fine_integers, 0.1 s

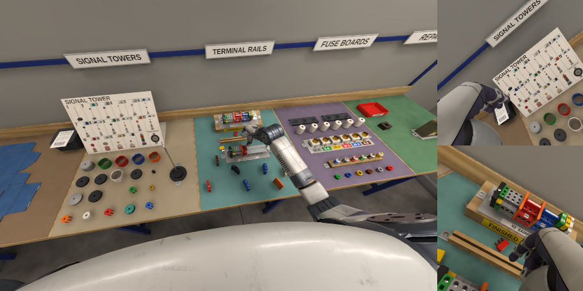R 576 -219 82, 8 19 -98, 100 1 9, 40, tips 15 8 124, 15 84 126, 6 43 74, -10 40 66, -21 39 59. L 374 507 523, 0 0 -100, -100 0 0, 96, tips 15 12 123, 21 -106 124, 4 -106 125, -13 -107 122, -28 -104 102. Base. Head -9 54. Camera 117 -10 703, 58 -9 -81, -15 -99 0
57570,-21903,8238,-21405,-21719,-3039,4038,1486,828,12392,1483,8419,12574,640,4314,7370,-1007,4032,6597,-2108,3895,5936,37420,50680,52253,-22192,22211,-46,9600,1502,1198,12309,2112,-10565,12424,399,-10619,12530,-1256,-10691,12154,-2815,-10436,10223,0,0,0,-1488,9498

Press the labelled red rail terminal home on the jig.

57524,-21848,6216,-21414,-21721,-3005,3929,1488,914,12442,1484,8416,12574,642,4347,7347,-1010,4034,6579,-2077,3887,5942,37383,50694,52119,-22193,22212,-46,9600,1502,1197,12309,2112,-10565,12424,398,-10619,12530,-1256,-10691,12154,-2815,-10436,10223,0,-4,2,-1464,9497
